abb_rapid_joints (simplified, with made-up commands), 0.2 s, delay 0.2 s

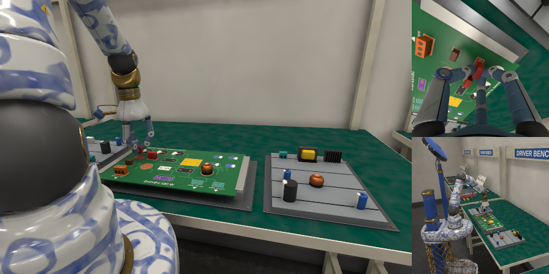R joints -64 23 -26 116 12 44 10, 369 266 61, 3 -1 -100, 93 36 3, 5, tips 0 -17 145, 5 5 143, -5 5 144. Torso joints 478. Base. Camera 10 -267 299, 75 58 -33, 60 -80 -4
MoveAbsJ [-63.5,22.5,-25.8,115.5,11.9,43.5,9.5], v10, fine, tool0;
g_MoveTo 5.1;
Set_thumb [0.0,-17.2,145.1];
Set_index [5.1,5.4,142.6];
Set_middle [-4.7,5.2,143.7];
Set_torso [478.1];
Set_base [0.0,0.0,0.0];

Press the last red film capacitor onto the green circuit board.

MoveAbsJ [-63.1,23.5,-25.5,116.1,12.6,42.1,9.5], v20, fine, tool0;
g_MoveTo 35.2;
Set_thumb [0.0,15.5,122.9];
Set_index [-25.7,-14.5,110.6];
Set_middle [27.3,-16.2,107.7];
Set_base [-0.1,-0.1,0.0];
